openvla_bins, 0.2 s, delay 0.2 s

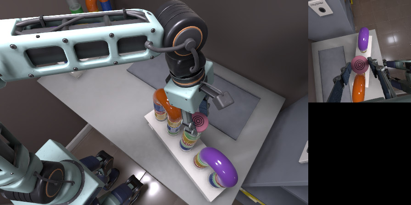R 119 47 487, 29 55 78, -55 76 -34, 56. Base. Camera 827, -5 -43 -90

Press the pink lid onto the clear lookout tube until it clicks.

128 129 130 128 128 128 74 128 128 128
